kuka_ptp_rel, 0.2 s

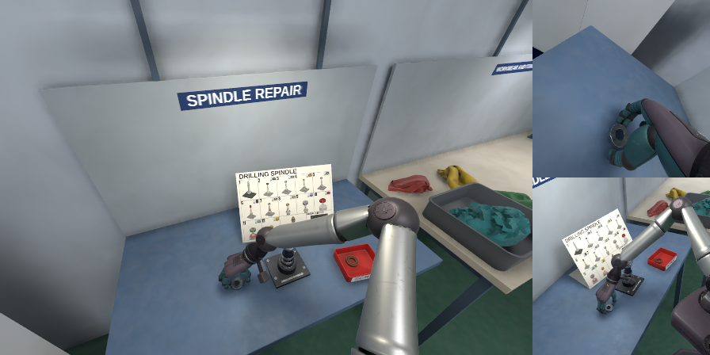R joints 15 66 57 102 -28 28 -63, 417 299 15, 0 0 -100, -22 97 0, 48, tips 15 14 124, 24 76 125, 6 77 125, -10 41 66, -21 40 59. Torso joints 663. Base. Camera 30 161 765, 81 7 -58, 8 -100 0

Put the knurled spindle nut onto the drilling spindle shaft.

GRIP(39.7)
SET_thumb({thumb_x 0.0, thumb_y 1.7, thumb_z 0.0})
SET_index({index_x 0.0, index_y -2.7, index_z 0.0})
SET_middle({middle_x 0.0, middle_y -2.9, middle_z 0.0})
